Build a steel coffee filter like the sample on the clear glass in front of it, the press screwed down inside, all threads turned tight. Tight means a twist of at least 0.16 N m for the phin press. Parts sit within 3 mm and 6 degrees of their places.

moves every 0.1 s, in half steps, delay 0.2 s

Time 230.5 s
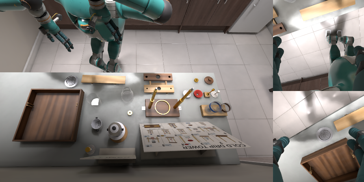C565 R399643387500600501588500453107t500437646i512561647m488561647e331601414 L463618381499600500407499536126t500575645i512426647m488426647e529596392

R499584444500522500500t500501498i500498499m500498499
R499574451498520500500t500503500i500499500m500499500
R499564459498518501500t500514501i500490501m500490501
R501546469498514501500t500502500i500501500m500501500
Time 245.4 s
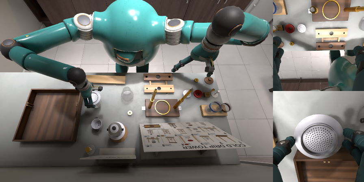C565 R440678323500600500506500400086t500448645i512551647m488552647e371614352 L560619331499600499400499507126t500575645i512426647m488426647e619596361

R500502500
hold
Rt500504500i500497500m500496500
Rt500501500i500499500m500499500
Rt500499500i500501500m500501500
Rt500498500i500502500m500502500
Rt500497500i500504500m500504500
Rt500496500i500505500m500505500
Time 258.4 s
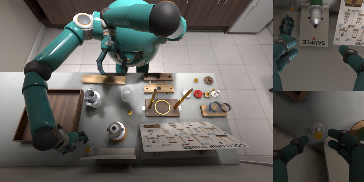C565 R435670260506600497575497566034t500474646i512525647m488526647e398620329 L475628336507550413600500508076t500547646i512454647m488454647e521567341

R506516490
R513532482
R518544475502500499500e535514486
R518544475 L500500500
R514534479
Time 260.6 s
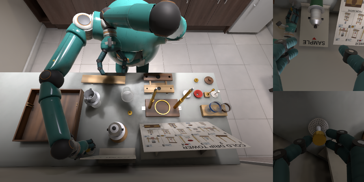C565 R440689253507600497575497566020t500482646i512520647m488518647e409629325 L475628337507550414600500508076t500547646i512454647m488454647e521567341

Rt500508497i500495498m500493498
Rt500512495i500491496m500491496
Rt500513495i500490496m500490496
Rt500509497i500493498m500493498
Ri500493498m500494498
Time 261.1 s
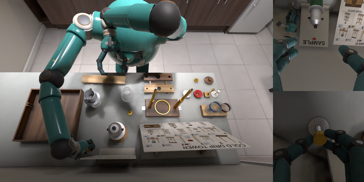C565 R440689253507600497575497566016t500483645i512518647m488515647e409629325 L475628337507550414600500508076t500547646i512454647m488454647e521567341

hold
hold
R497472504 L488520495500504500500t500501500
R496444509500496500500 L474542489502510499500
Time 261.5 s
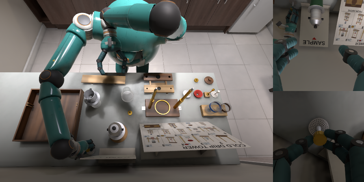C565 R440689253507600497575497566016t500484645i512518646m488515647e409629325 L475628337507550414600500508076t500547646i512454647m488454647e521567341

R496430527500482500500 L459560486502514499500e469530489
R498434548500466500500 L450572486501518502500
R501434574500450500500t500510497i500492498m500493498e437464526 L442578488501520502500
R503436591501438502500t500511496i500491497m500492497e433464535 L437578492502520499500
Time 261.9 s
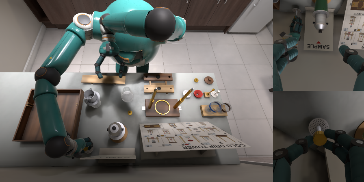C565 R439680256507600498571497570016t500484645i512518646m488515647e405625326 L470636334502550414600500502077t500547646i512454647m488454647e517571340

R501438597501434502500t500512495i500490497m500491497e438470537 L432572504500518500500
R501436597503434501500t500512495e447470537 L429564515500518500500
R500434595503436501500 L434558517500516500500
R500434595503438501500 L447552512498514501500
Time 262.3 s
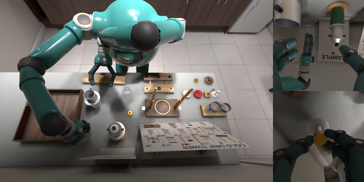C565 R440667272506600499542498591015t500484645i512518647m488515647e391618333 L458651333491551414599500490077t500548646i512454647m488454647e506582339

R499444598503436501500 L465540507498510501500
R499454598504432498500 L479528502500506500500
R499460602504430498500 L489514501
R500466604504432498500e469480535
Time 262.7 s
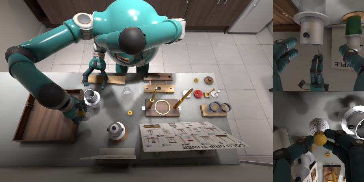C565 R440652295504600502489498599015t500484645i512518647m488515647e381612341 L444664336482550415598500479077t500548646i512454647m488454647e497590342

R501478588504440498500
R502492564504452498500
R503510539504472500500
R500522522t500510496i500491497m500492497
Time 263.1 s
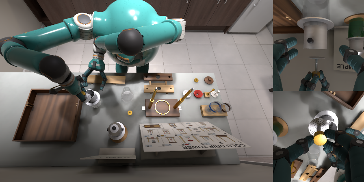C565 R439645314504600504448498585015t500484645i512518647m488515647e375608349 L443666336481550416597500478077t500548646i512454647m488454647e496591342

R500516509t500508497i500492498m500494498
R501506502
L500500500
Ri500492497
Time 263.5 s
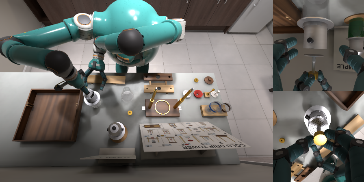C565 R439648323503600507434497575015t500484645i512518647m488515647e373609350 L443666336481550416597500477077t500548646i512454647m488454647e496591342

L498502496
R505502502 L491512482t500496500i500503500m500503500
R508506503499500503500 L483524468499502503500t500498500i500502500m500502500
L483526464t500495500i500503500m500503500
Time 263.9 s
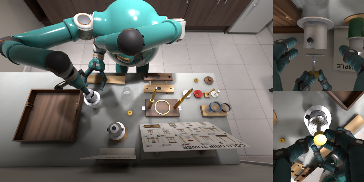C565 R440648322503600507434497575015t500484645i512518647m488515647e373610350 L443666336481550416597500478077t500548646i512454647m488454647e496591342

R502502499499500503500 L487522466500500500500t500500499i500501500m500501500
L491518471t500497500i500503500m500503500
L493516474t500502500i500500499m500500499
L498510483i500499500m500499500
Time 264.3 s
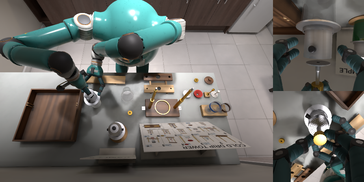C565 R441649323501600506434496575015t500484645i512518647m488515647e374610349 L439670329480550416597500477071t500544646i512456647m488456647e496594340

hold
Li500499500m500499500
Lt500496500i500505500m500505500
Lt500489500i500512500m500512500
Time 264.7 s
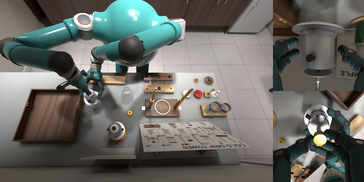C565 R441649323501600506434496575015t500484645i512518647m488515647e374610349 L438673325480550416597500477073t500545646i512455647m488455647e496596339

Li500512500m500512500
Lt500489500i500511500m500511500
Lt500497499i500502499m500502499
Lt500493498i500505499m500504499
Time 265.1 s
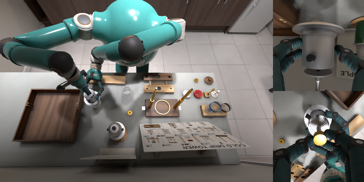C565 R441649323501600506434496575015t500484645i512518647m488515647e374610349 L438673325480550416597500477055t500537646i512465647m488465647e496596339

Lt500488497i500509498m500508498
hold
Lt500487497i500513498m500512498
hold
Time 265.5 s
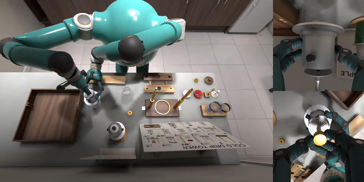C565 R441649323501600506434496575015t500484645i512518647m488515647e374610349 L438673325480550416597500477053t500535645i512465647m488465646e496596339

hold
R500502500 Li500512498
R498506501
R498508501
R498510501
R498510501
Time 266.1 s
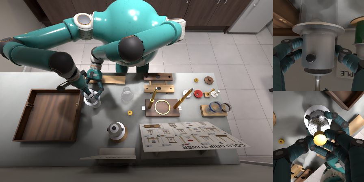C565 R440650323501600506434496575015t500484645i512518647m488515647e374610349 L438673325480550416597500477052t500535645i512465646m488466646e496596339

R500510500
R500510500
R500512500
R500510500
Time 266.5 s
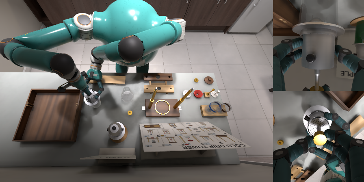C565 R440652323501600506434496575015t500484645i512518647m488515647e373611349 L438673325480550416597500477052t500535645i512465646m488466646e496596339

R500510500499500498500
R500510500
R500510500
R502510499
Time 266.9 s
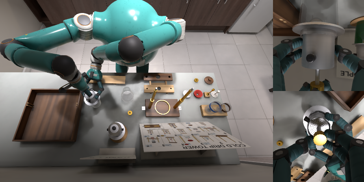C565 R440654323502600506434497575015t500484645i512518647m488515647e373612350 L438673325480550416597500477052t500535645i512465646m488466646e496596339

R502512499
R500512500
R500510500
R500510500
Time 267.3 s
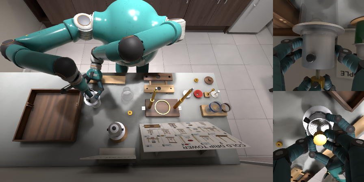C565 R440656323502600506434497575015t500484645i512518647m488515647e373613350 L438673325480550416597500477052t500535645i512465646m488466646e496596339

R501510502
R500510500
R500510500
R500510500
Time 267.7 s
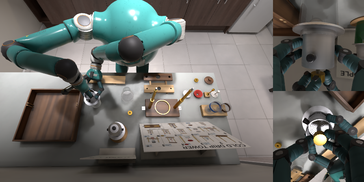C565 R440659323502600506434497575015t500484645i512518647m488515647e372614350 L438673325480550416597500477052t500535645i512466646m488466646e496596339

R500510500e501496502
R500500500t500510496i500491497m500492497e500500500
Rt500511496i500490497m500491497
hold
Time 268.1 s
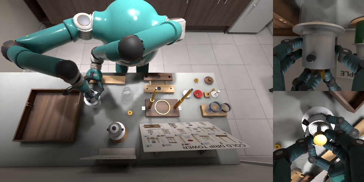C565 R440660323502600506434497575015t500484645i512518646m488515647e372615350 L438673325480550416597500477052t500535645i512466646m488466646e496596339

hold
hold
hold
R500500500500544500500t500509497i500492498m500493498
R499500498498588501500
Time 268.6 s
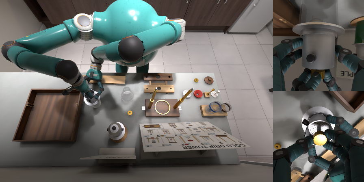C565 R440660323502600506434497575015t500484645i512518646m488515647e372615350 L438673325480550416597500477052t500535645i512466646m488466646e496596339

R499500498498604501500
R499500498500604500500e490486515
R497502499499604498500
R497502499497604499500t500508497m500493498
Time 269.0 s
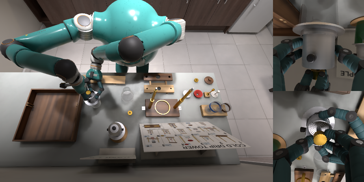C565 R440660322504600504489496599015t500484645i512518647m488515647e371614351 L438673325480550416597500477052t500535645i512466646m488466646e496596339

R497502499498604501500i500493498m500494498
R497500499500606500500t500509496i500492497m500493497e495488507
R498500501499606498500t500510496i500491497m500492497
R498502501497604499500
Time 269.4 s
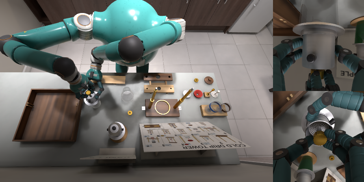C565 R439660322505600500562497579016t500484645i512518647m488515647e369612354 L438673325480550416597500477052t500535645i512466646m488467646e496596339

R498500501498604501500t500511496i500490497m500491497e498486505
R498500501500606500500t500513495
R499500503499606498500
R499500503497604499500
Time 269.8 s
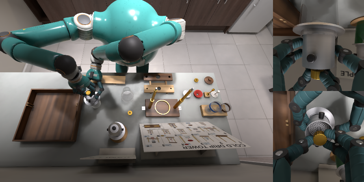C565 R439661322503600496599497512015t500484645i512518647m488515647e369609356 L438673325480550416597501477052t500535645i512466646m488467646e496596339

R499500503498604501500
R499500503498606501500e508486494
R501500502497606499500
R501500502499606498500
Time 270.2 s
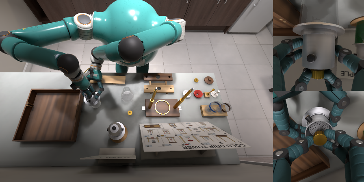C565 R439661323499600494579497439015t500484645i512518647m488515647e370608355 L438673325480550416597500477052t500535645i512466646m488467646e496596339

R501500502499604498500
R503500501498604501500
R504500503498606501500t500512496e512490489
R504500503499606498500
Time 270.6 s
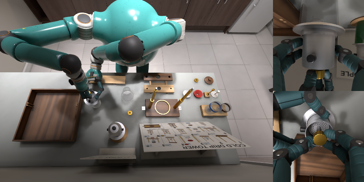C565 R439661323495600496513497401015t500484645i512518647m488515647e371606353 L438673325480550416597500477052t500535645i512466646m488466646e496596339

R503500501499604498500
R503502501500604500500e507490496
R504500498498606501500t500511495i500491497m500492497
R504500498498606501500t500510496m500493497
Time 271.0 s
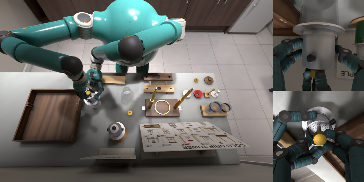C565 R439661324494600501440497420015t500484646i512518647m488515647e373604352 L438673325480550416597500477052t500535645i512466646m488466646e496596339

R502500499498604501500t500509496i500492497
R502500499498596501500t500508497i500493498m500494498
R502500499500562500500t500507497i500494498m500495498
Rt500508497
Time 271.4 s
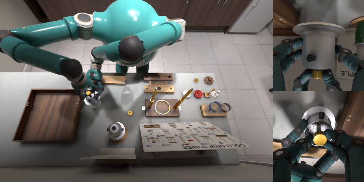C565 R440661324495600505401496485015t500484645i512518647m488515647e374603351 L438673325480550416597500477052t500535645i512466646m488466646e496596339

R500500500500504500500i500493498m500494498
hold
Rt500509497
Rt500507497i500494498m500495498
Rt500502499i500498499m500498499
Rt500499500i500501500m500501500
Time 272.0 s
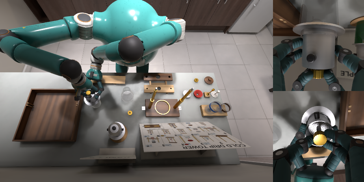C565 R440661324496600506400496504016t500484645i512518647m488515647e374602351 L438673325480550416597500477052t500535645i512466646m488466646e496596339

Rt500498500i500502500m500502500
Rt500497500i500503500m500504500
Rt500497500i500503500
Ri500503500
Rt500498500i500500499m500502500
R500500500499492498500i500499500
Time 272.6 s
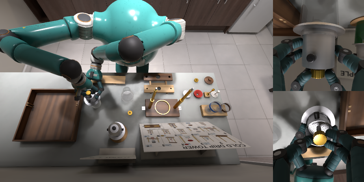C565 R440661324496600506400496504022t500481645i512521647m488519647e374602351 L438673325480550416597500477052t500535645i512466646m488466646e496596339

R498500501501456497500e497498504
R496500502503418496500t500499500
R498500501503400494500
R497502499503396494500
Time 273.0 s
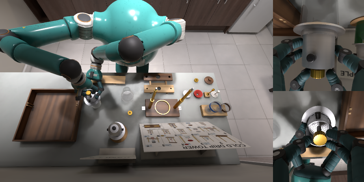C565 R440661324497600505401497490025t500479645i512521647m488520647e374602352 L438673325480550416597500477052t500535645i512466646m488466646e496596339

R496500500502394495500
R496500502502394495500e494506505
R498500501503394496500
R499498498503394496500
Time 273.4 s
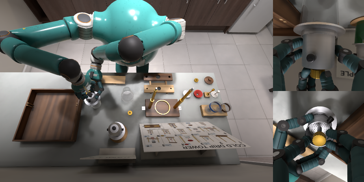C565 R439661324498600504435502424026t500478646i512521647m488521647e373605352 L438673325480550416597500477052t500535645i512466646m488466646e496596339

R499498498503394496500
R497500499503394496500e496506502
R497500499501394497500
R499500498501396497500
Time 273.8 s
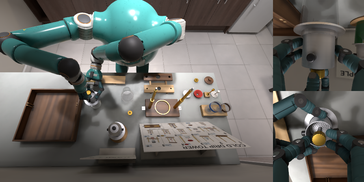C565 R439661324498600503499503400026t500478646i512521647m488521647e372607352 L438673325480550416597500477051t500535645i512466646m488466646e496596339

R499500498503396496500
R499500498503394496500e500506500
R499500498501394497500
R501500497499394498500
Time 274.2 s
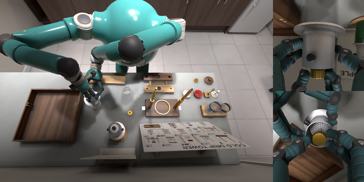C565 R439661323499600502576502436026t500478646i512521647m488521647e371609352 L438673325480550416597500477051t500535645i512466646m488466646e496596339

R502500499499394498500
R502500499502394499500
R499500498502394499500e498502501
R499500498500394500500
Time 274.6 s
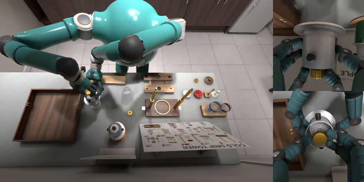C565 R439661323500600501600500509026t500478646i512521647m488521647e371611352 L438673325480550416597500477051t500535645i512466646m488466646e496596339

R500498500499394498500
R502500499500402500500t500504500i500495500m500495500
R502500499500438500500t500505500
Rt500505500i500495500m500498500
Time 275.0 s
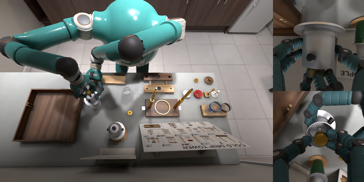C565 R439661323500600500563500577026t500478646i512521647m488521647e371612352 L438673325480550416597500477051t500535645i512466646m488466646e496596339

Rt500501499i500498499m500499499
Rt500504498i500495498m500495498
Rt500510496i500491497m500491497
R498500501500508500500t500513495i500488496m500488496
R498500501500544500500
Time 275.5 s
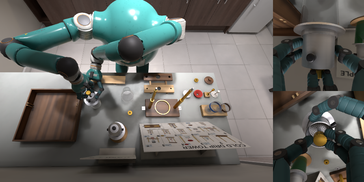C565 R439661322500600500540500592019t500482645i512518647m488518646e371613352 L438673325480550416597500477051t500535645i512466646m488466646e496596339

R498500501498582501500t500513495i500488496m500488496
R498500501497602499500e498486505
R498500501499606498500
R499500503499606498500m500489496
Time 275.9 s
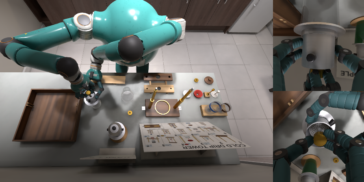C565 R439661323500600500567500575015t500484645i512517646m488516646e371613352 L438673325480550416597500477051t500535645i512466646m488466646e496596339

R499500503500606500500
R499500503500606500500e501488506
R501500502499606498500
R501500502497606499500
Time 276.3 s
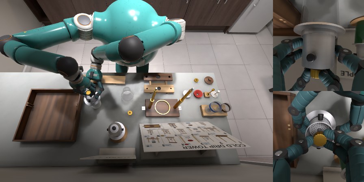C565 R439661323500600500600500505015t500484645i512517646m488516646e370611353 L438673325480550416597500477051t500535645i512466646m488466646e496596339

R501500502500606500500
R503500501500606500500e504486500
R503500501499606498500
R503500501499606498500
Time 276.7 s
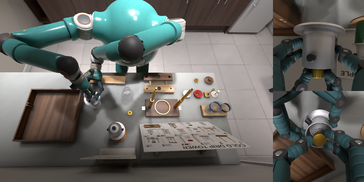C565 R439661323500600499580499440015t500484645i512516646m488516646e370609354 L438673325480550416597500477051t500535645i512466646m488466646e496596339

R503500501499606498500
R502500499500606500500
R502500499500606500500
R504500498499606498500e504484503
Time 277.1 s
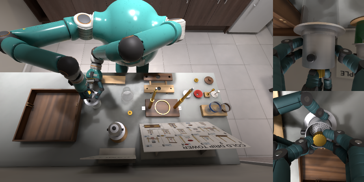C565 R439661324501600500504500400015t500484645i512516646m488516646e371607354 L438673325480550416597500477051t500535645i512466646m488467646e496596339

R504500498497606499500
R502500499500606500500
R501500497499606498500
R501500497499608498500
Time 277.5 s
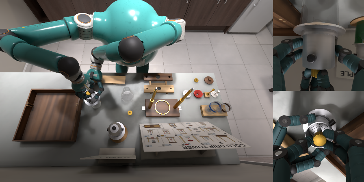C565 R440661323500600500440500420015t500484645i512516646m488516646e371604354 L438673325480550416597500477051t500535645i512466646m488467646e496596339

R501500497500600500500
R501500497500562500500
R500498500498522501500
R500498500
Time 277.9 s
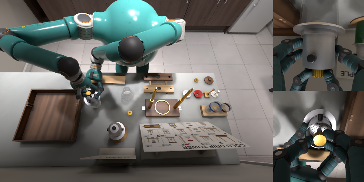C565 R440661323500600500400500495015t500484645i512516646m488516646e371604354 L438673325480550416597500477052t500535645i512466646m488467646e496596339

R500500500500500500500
Rt500510496i500492497m500492497
Rt500504499i500497499m500497499
Rt500499500i500501500m500501500
Rt500498500i500502500m500502500
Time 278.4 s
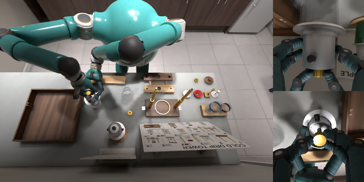C565 R440661323500600500400500505015t500484645i512516646m488516646e372603354 L438673325480550416597500477051t500535645i512466646m488467646e496596339

Rt500497500i500503500m500503500
hold
hold
hold
R500500500500492500500
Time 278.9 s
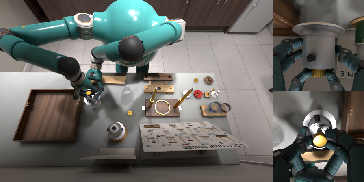C565 R440661323500600500400500505022t500480645i512520647m488519646e372603354 L438673325480550416597500477051t500535645i512466646m488467646e496596339

R500500500500456500500
R501500502501418502500e498498501
R501500502501398502500
R501498502503394501500t500499500
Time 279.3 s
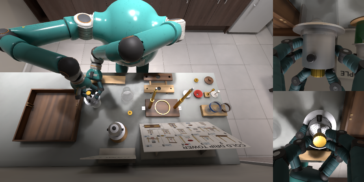C565 R440661323500600499400500491023t500480645i512520647m488520646e371604354 L438673325480550416597500477051t500535645i512466646m488467646e496596339

R498500501503394501500
R498500501500394500500m500501500
R499500503500394500500t500499500
R497500504501394502500e496504502
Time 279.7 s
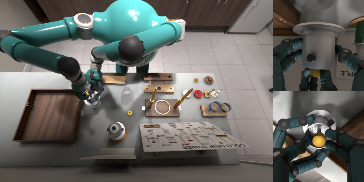C565 R440661323500600500443500418023t500479645i512520647m488520646e371605354 L438673325480550416597500477051t500535645i512466646m488467646e496596339

R498500501503394501500
R497498499502394499500
R497500499500394500500
R497500499501394502500
